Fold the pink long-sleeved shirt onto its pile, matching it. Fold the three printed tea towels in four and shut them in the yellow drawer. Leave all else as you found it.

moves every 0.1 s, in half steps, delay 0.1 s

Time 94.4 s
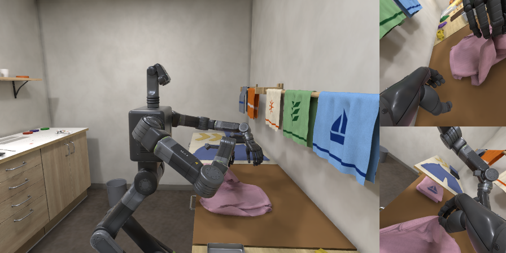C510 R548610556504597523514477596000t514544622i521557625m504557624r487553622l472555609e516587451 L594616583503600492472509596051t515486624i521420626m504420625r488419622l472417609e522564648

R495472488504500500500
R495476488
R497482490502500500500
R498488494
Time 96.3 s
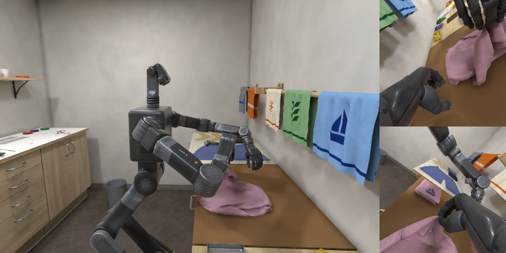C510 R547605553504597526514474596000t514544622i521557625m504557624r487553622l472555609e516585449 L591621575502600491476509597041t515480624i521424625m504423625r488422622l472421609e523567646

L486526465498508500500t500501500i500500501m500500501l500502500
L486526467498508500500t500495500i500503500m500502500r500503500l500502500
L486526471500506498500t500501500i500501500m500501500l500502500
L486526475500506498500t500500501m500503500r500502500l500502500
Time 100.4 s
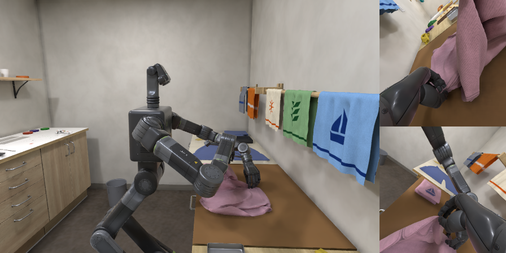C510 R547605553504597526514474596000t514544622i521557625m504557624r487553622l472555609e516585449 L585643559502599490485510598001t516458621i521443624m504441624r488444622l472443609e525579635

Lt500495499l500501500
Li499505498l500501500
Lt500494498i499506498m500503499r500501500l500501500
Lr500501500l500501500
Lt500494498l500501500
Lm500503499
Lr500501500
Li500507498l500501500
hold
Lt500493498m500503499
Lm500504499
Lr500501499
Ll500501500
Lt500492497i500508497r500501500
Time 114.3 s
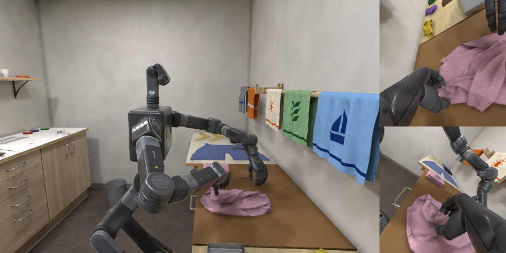C510 R533622507508595531526468591034t514522624i521572625m504572625r487572622l473574609e473578413 L584625537496599513466487593035t515478625i521428626m504428626r488428622l472426609e538563617

R503472484488508503500t501499500m500501500r500501499l500501500 L499476544494494496500t500501500i500499500r500499500l500499500
R505470484486508505500 L499476550494492496500e483486553
R505470482486508505500t500498500i500501500 L501476554494492496500m500499500r500499500
R507470482486508505500 L501474558492494498500
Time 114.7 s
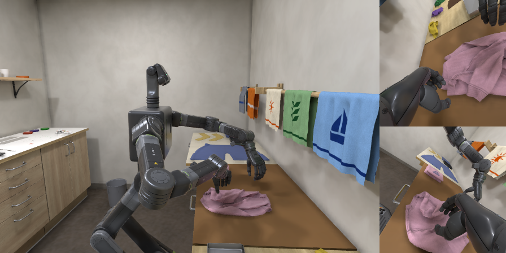C510 R534617503507597522532477592035t515522624i521572625m504572625r487573621l473575609e474574411 L585621545498600508462492592036t515479625i521427626m504428626r488427622l472425609e535562627

R507472480488508505500m500501500r500501500l500501500 L502476560492494498500t500501500r500499500l500499500
R509470479488508503500 L502476562492494498500
R507470478488506503500i500501500 L502476564492494496500i500499500m500499500r500499500
R507470476486506503500 L500474568492494496500
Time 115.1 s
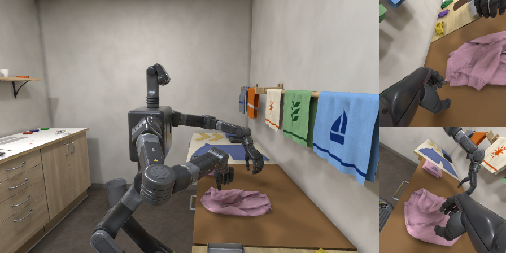C510 R535612498505599514537485592038t515520624i521573625m504573625r487574621l472576609e475571411 L585616556499600503458497591037t514479624i521427626m504427626r488426622l472424609e531561637

R505476482490506505500 L499480556494494498500
R503484490494504502500 L500488532
hold
hold
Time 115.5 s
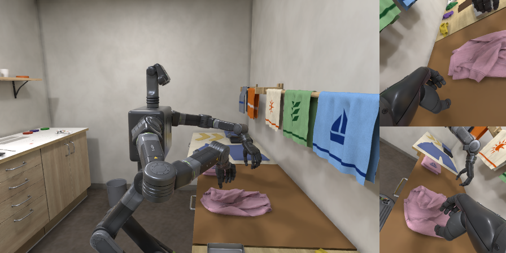C510 R536608495504600509540491591038t515520624i521574625m504573625r487574621l472576609e476569410 L586613565500600499455501589038t514479624i521426626m504426626r488426622l472424609e525560645

hold
hold
hold
L492502494500498500500t501501500r500499500l501499500
L485506487500496500500t501502500i500498500m500498500r500498500l501498500e502492500
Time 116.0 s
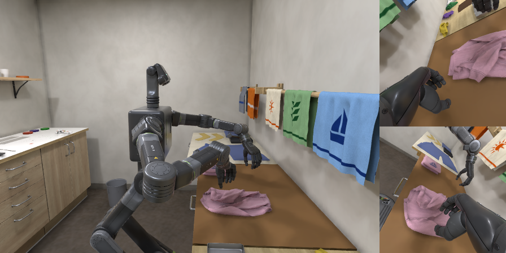C510 R537608495504600509540491591038t515520624i521574625m504573625r487574621l472576609e476569410 L586613565500600499455500589038t514479624i521426626m504426626r488426622l472424609e525560645

L479510477500492500500l500498500e502496498
L474512471500490498500t500502500l500498500e502498498
L468516466500486498500t500503500i500498500m500498500r500498500l500498500
L466520462500484500500l500498500
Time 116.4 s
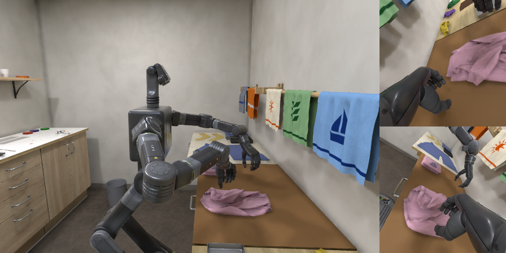C510 R537608495504600509540491591038t515520624i521574625m504573625r487574621l472576609e476568410 L583615561500600500451500587042t515481624i521425626m504424626r487424622l472422609e526559645

L466522460500484500500t500503500i500497500m500497500r500497500l500497500
L466524462500484500500r500498500l500498500
L468524464500484500500t500503500i500497500m500497500r500497500l500497500
L470522466500482500500t500502500
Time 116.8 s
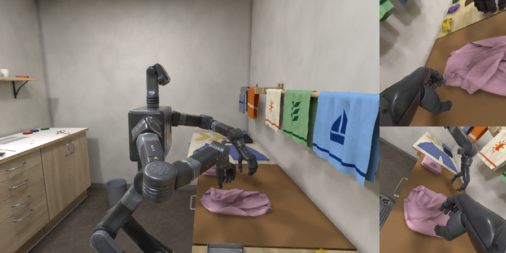C510 R536608495504600509540491591038t515520624i521574625m504573625r487574621l472576609e476569410 L577620554500600500442500582047t515484624i521422626m504422626r487421622l473419609e527562643

L472522470500484500500t500504500i500497500m500497500r500497500l500497500
L474524473500484500500t500502500m500498500
L479524477500484500500t500504500i499497500m500497500r500497500l500497500
L483524479500484500500t500502500
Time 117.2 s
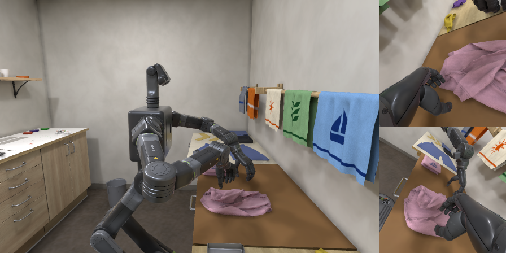C510 R536608495504600509540491591038t515520624i521574625m504573625r487574621l472576609e476569410 L571624547500600500434500575054t515488624i522419626m504419626r487418622l472416609e528566639

L485522483500484500500t500503500i500497500m500497500r500497500l500498500
L487522485500486498500l500498500
L489522489
L491524490
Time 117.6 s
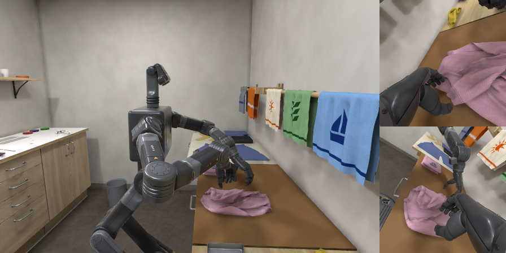C510 R536608495504600509540491591038t515520624i521574625m504573625r487574621l472576609e476569410 L569629544500600500426500567060t515490625i521416626m504416626r487415622l472413609e528571636

L494524492
L494524492
L496522494
L496520496500500500500
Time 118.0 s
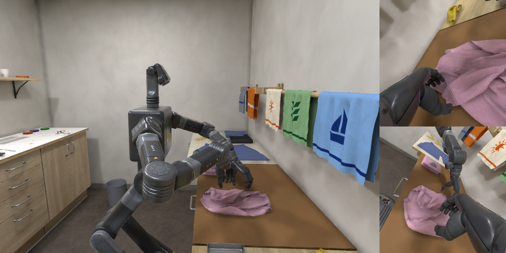C510 R536608495504600509540491591038t515520624i521574625m504573625r487574621l472576609e476569410 L567634542500600500425500566061t515491625i521415626m504415626r487415622l472412609e528574634

L496520498e502504492
L496518498
L498512500
L498510500
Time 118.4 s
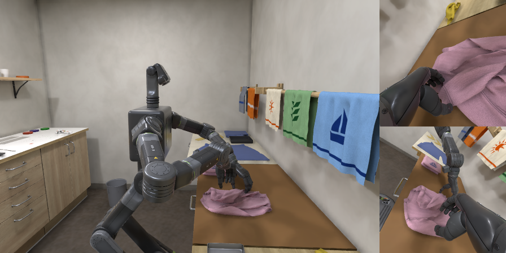C510 R536608495504600509540491591038t515520624i521574625m504573625r487574621l472576609e476568410 L567638541500600500425500566061t515491625i521415626m504415626r487415622l472412609e528575632

hold
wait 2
Lt500498500i500502500m500503500r500502500l500503500
Lt500496500m500501500r500506500l500506500
Lt501490499i500504499m500503499l500506500
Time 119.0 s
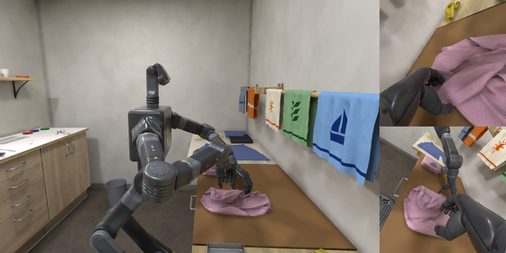C510 R536608495504600509540491591038t515520624i521574625m504573625r487574621l472576609e476568410 L567640540500600500425500567060t515491625i521416626m504416626r487415622l472413609e528576632

Lt501485498i500507499m500504499r500505500l500504500
Lt501486498i500508499m500505499r500504500l500503500
Lt500490499i500507500m500506500r500505500l500505500
Lt500494500i500506500m500506500r500506500l500506500
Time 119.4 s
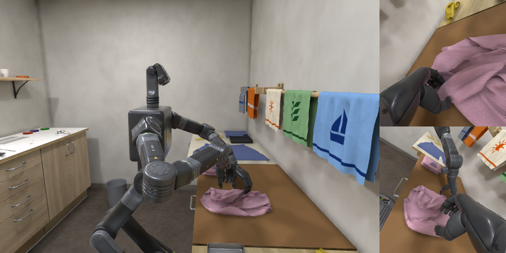C510 R536608495504600509540491591038t515520624i521574625m504573625r487574621l472576609e476568410 L567640540500600500425500566040t516477623i521423625m504420625r487422622l472420609e528576632

Lt500497500m500505500r500506500l500506500
Li500504500m500504500r500506500l500506500
Lt500501500m500503500r500505500l500505500
Lt500499500i500502500m500503500
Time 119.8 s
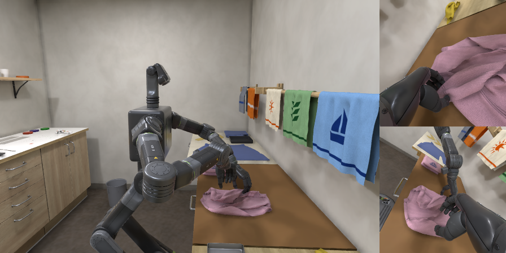C510 R536608495504600509540491591038t515520624i521574625m504573625r487574621l472576609e476568410 L567640541500600500425500566028t516471623i521429625m504427625r487429622l472427609e528576632

Lt500496500i500503500m500503500r500502500l500503500
Lt500495500i500504500m500503500r500502500
Lt500492498i500505499m500504499r500502500l500502500
Lt500492498i500506499m500504499r500503500l500503500
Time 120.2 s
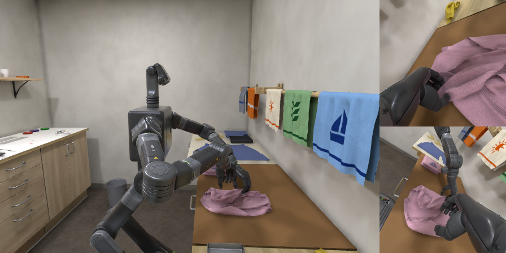C510 R536608495504600509540491591038t515520624i521574625m504573625r487574621l472576609e476568410 L567640541500600500425500566021t516468623i521433625m504431625r487433622l472432609e528576632

Lt500493498m500504499r500503500l500503500
Li500504499m500503500r500503500
Lt500497500r500503500l501502500
Li500502500m500502500l501502500
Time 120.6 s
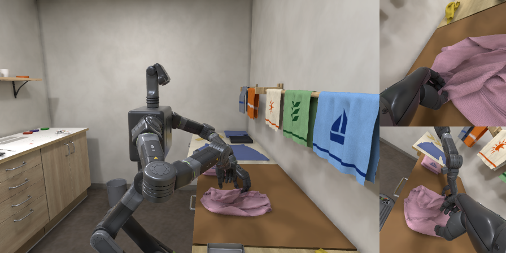C510 R536608495504600509540491591038t515520624i521574625m504573625r487574621l472576609e476568410 L567640541500600500425500566009t516461621i521438624m504435624r487436622l472434609e528576632

Lt500498500i500502500m500502500r500502500l500503500
Lt500497499i499503500m500503500r500502500
Lm500503500r500502500l500502500
Lt500497499i500503500r500502500l500502500
Lm500502500r500502500l500502500
Lt500497500r500502500l500502500
Li500503499m500502500
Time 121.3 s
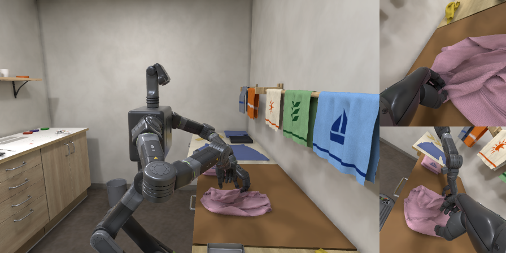C510 R536608495504600509540491591038t515520624i521574625m504573625r487574621l472576609e476568410 L567640540500600500425500566002t516458621i521442624m504440624r487442622l472440609e528576632

Lt500496499r500502500l500502500
Li500504499m500502500r500502500
Lt500496499l500502500
hold
Lt500495499i499505499m500502500r500501500
Ll500501500
Lt500494498m500503499r500502500
Li500506498l500502500
L500492502
L500484500500504500500
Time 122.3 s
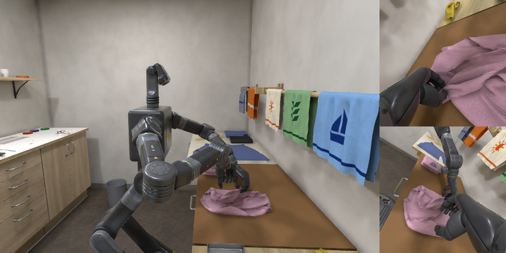C510 R536608495504600509540491591038t515520624i521574625m504573625r487574621l472576609e476568410 L567640540500600500425500566000t516457622i521442625m504443624r487446622l472444609e528576632

L500472498500508500500
L502462496500512500500
L504458496500514500500
L506456496500516500500
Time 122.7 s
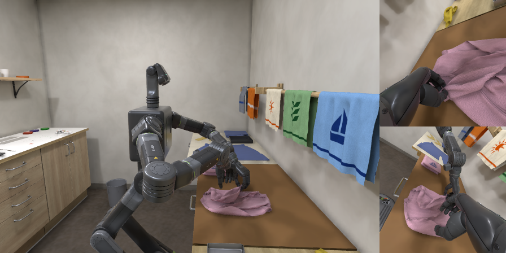C510 R536608495504600509540491591038t515520624i521574625m504573625r487574621l472576609e476568410 L567634540500600500429500570000t516457622i521442625m504443624r488446622l472445609e529574632

L508460496500520502500
L512462495500522502500
L516466493498526500500
L520470493498526500500
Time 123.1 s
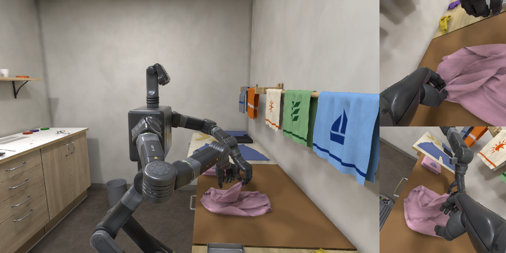C510 R536608495504600509540491591038t515520624i521574625m504573625r487574621l472576609e476568410 L569627539500600500439499579000t516457622i521442625m504443624r488446622l472445609e531568633

L524472495500528500500
L528472494500526500500
L532476494500526500500
L534478494498526500500
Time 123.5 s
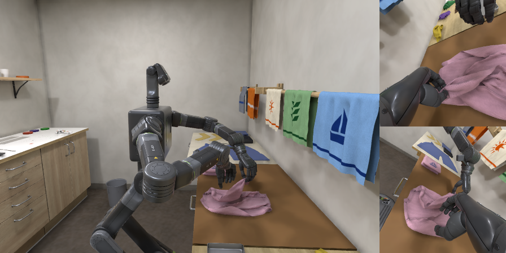C510 R536608495504600509540491591038t515520624i521574625m504573625r487574621l472576609e476568410 L575622537500600500456500590000t516457622i521442625m504443624r488446622l472445609e534563630

L530484494500522500500
L526488496500518500500
L516492499500512498500e507494486
L508496502
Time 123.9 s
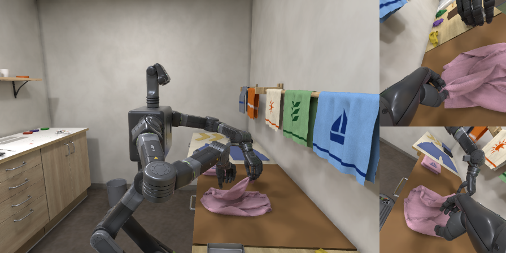C510 R537608495504600509540491591038t515520624i521574625m504573625r487574621l472576609e476568410 L580620536499600500467500594000t516457622i521442625m504443624r488446622l472445609e535562626

hold
L498498502500500500500
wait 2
L506502502500504500500
L514508501500508500500
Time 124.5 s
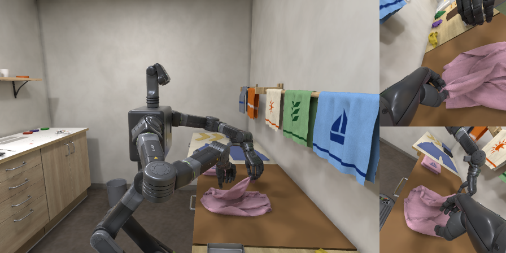C510 R537608495504600509540491591038t515520624i521574625m504573625r487574621l472576609e476568410 L581620536500600500468500595000t516457622i521442625m504443624r488446622l472445609e536562626

L522518501500512500500
L526524500500514500500
L526528502498516500500
L526528502498518500500
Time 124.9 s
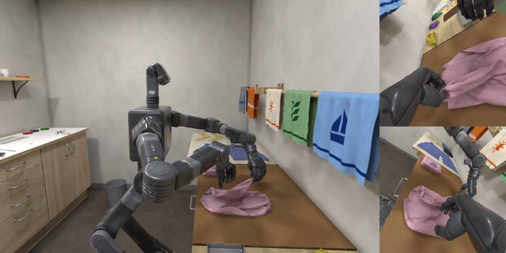C510 R537608495504600509540491591038t515520624i521574625m504573625r487574621l472576609e476568410 L584623536500600500475500597000t516457622i521442625m504443624r488446622l472445609e536564622

L522530503500516498500
L520530501500512498500
L516532501500508498500
L516534503500506500500
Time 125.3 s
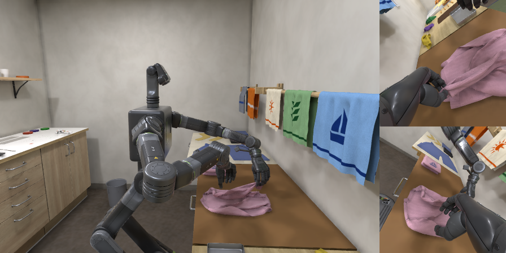C510 R537608495504600509540491591038t515520624i521574625m504573625r487574621l472576609e476568410 L589629536500600500485500599000t516457622i521442625m504443624r488446622l472445609e537569616

L512530503500506500500
L508524504
L502514502
hold
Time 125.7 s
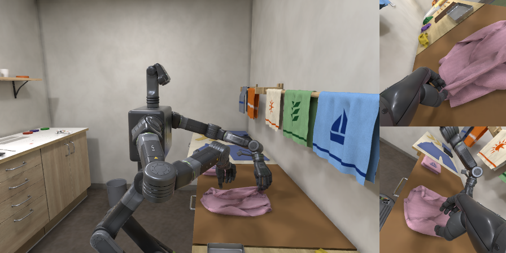C510 R537608495504600509540491591038t515520624i521574625m504573625r487574621l472576609e476568410 L592635536500600500489500599000t516457622i521442625m504443624r488446622l472445609e536572612

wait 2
Lt500496499i500505499
Lt500497499m500501500
Lt500498499i500504499l500499500
L500496502t499503500i500501499m500498500r500497500l500496500
Lt499508502i500498500m500496501r500494500l500493500
